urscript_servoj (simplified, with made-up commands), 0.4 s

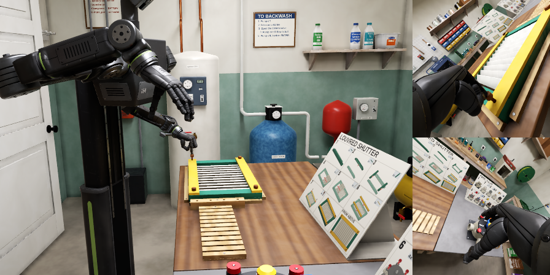R joints 121 105 -105 123 -101 71 -161, 399 -440 414, 0 0 -100, 100 0 0, 81, tips 13 -10 103, 18 89 104, 3 90 105, -11 90 102, -24 88 86. L joints -62 5 43 103 -63 47 80, 107 419 85, 33 -5 -94, -94 12 -33, 0, tips 18 -37 68, 14 -40 105, 5 -37 62, -8 -34 56, -19 -32 50. Torso joints 902. Base. Camera 747 -1185 539, -32 92 -21, 94 33 -2
right: servoj([2.1111, 1.8338, -1.8413, 2.1397, -1.7545, 1.2454, -2.8093])
right: rq_move(0)
right: set_thumb([0.013, -0.010, 0.103])
right: set_index([0.018, 0.089, 0.104])
right: set_middle([0.003, 0.090, 0.105])
right: set_ring([-0.011, 0.090, 0.102])
right: set_little([-0.024, 0.088, 0.086])
left: servoj([-1.0812, 0.0894, 0.7537, 1.8011, -1.1074, 0.8165, 1.3901])
left: rq_move(255)
left: set_thumb([0.018, -0.037, 0.068])
left: set_index([0.014, -0.040, 0.105])
left: set_middle([0.005, -0.037, 0.062])
left: set_ring([-0.008, -0.034, 0.056])
left: set_little([-0.019, -0.032, 0.050])
set_torso([0.902])
set_base([0.000, 0.000, 0.0000])

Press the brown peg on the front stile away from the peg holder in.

right: servoj([2.1114, 1.8311, -1.8405, 2.1426, -1.7560, 1.2475, -2.8041])
left: servoj([-1.0401, 0.0944, 0.7363, 1.7371, -1.1089, 0.8225, 1.3505])
left: set_index([0.014, -0.041, 0.105])
left: set_ring([-0.008, -0.034, 0.055])
